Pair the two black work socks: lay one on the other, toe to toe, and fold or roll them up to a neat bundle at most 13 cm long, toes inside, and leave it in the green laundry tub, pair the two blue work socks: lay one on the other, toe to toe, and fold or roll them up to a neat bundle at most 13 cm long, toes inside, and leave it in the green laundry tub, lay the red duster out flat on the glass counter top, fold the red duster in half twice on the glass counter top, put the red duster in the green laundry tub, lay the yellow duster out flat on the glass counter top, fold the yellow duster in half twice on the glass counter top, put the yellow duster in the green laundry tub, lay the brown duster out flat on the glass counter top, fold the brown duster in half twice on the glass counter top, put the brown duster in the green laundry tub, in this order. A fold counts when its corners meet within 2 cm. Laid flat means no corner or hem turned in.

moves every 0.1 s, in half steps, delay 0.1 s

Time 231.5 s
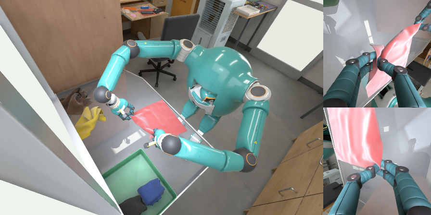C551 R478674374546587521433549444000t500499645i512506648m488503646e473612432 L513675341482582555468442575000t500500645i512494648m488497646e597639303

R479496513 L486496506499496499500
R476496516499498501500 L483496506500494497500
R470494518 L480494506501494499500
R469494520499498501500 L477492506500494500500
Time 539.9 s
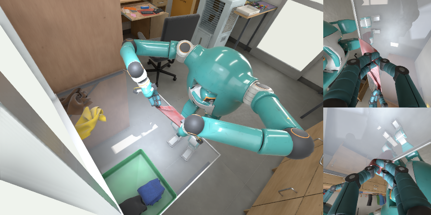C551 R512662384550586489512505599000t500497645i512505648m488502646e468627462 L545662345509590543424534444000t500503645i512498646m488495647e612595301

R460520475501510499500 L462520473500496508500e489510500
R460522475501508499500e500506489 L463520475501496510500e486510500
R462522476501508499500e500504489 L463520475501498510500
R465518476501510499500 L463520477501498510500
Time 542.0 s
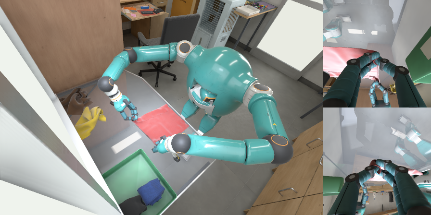C551 R482675369553582480538497592000t500497645i512505648m488502646e469635452 L516675329472590534423501436000t500503645i512498646m488495647e604606300

R499500501t500513492i500488493m500492494
R494500503t500495498i500503497m500507498
R493500504t500483501i500514499m500517501
R494500506t500480502i500516500m500519502e499492504
R496500504
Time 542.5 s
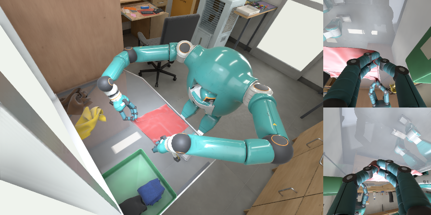C551 R481675369553582480538497592001t500491644i512509646m488509645e469635452 L516675329472590534423501436000t500503645i512498646m488495647e604606300

R494498503501502499500t500494500i500506500m500506500
R489496509506508503500t500499500i500501500
R482494513507516507500t500501500
R479492516507520510500
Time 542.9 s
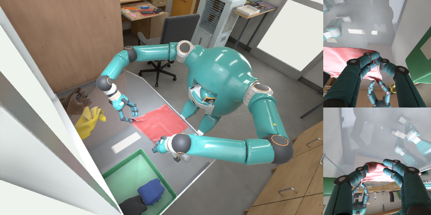C551 R480674370553583480541496591027t500477645i512522646m488521647e468634453 L516675329472590534423501436000t500503645i512498646m488495647e604606300

R482492516509520508500
R492486511511522506500
R503482506514526503500
R508480503514528503500
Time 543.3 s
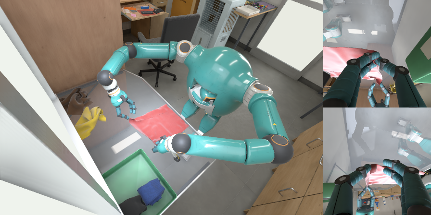C551 R476672373544587478557492582026t500478646i512521646m488521647e468629458 L516675329472590534423501436000t500503645i512498646m488495647e604606300

R508480503513528501500
R508478503514528500500
R508480503514528500500
R508480503513528501500e500476506
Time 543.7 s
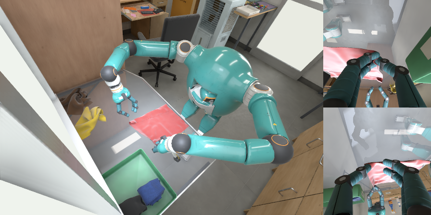C551 R478667374538590479573485567026t500478646i512521646m488521647e468626459 L516675329472590534423501436000t500503645i512498646m488495647e604606300

R508478503513528501500
R508478503514528500500
R508482503514526500500
R506488503
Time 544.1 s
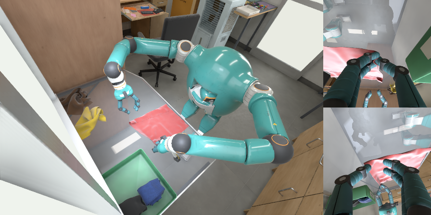C551 R479663375534592480584480551026t500478646i512521646m488521647e468622459 L516675329472590534423501436000t500503645i512498646m488495647e604605300

R501496501503504500500
hold
hold
R501500499501506501500t500496500i500504500m500504500
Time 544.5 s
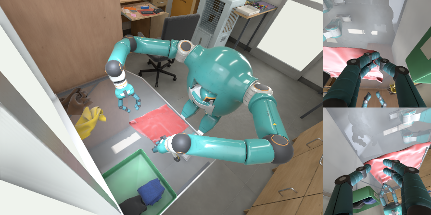C551 R480662375533593481587478544026t500478646i512521646m488521647e468621459 L516675329472590534423501436000t500503645i512498646m488495647e604606300

R503500497504512504500t500487500i500513500m500512500
R504502496506516506500t500486500i500514500m500514500
R506502494507518504500
R506502494507520504500m500505500
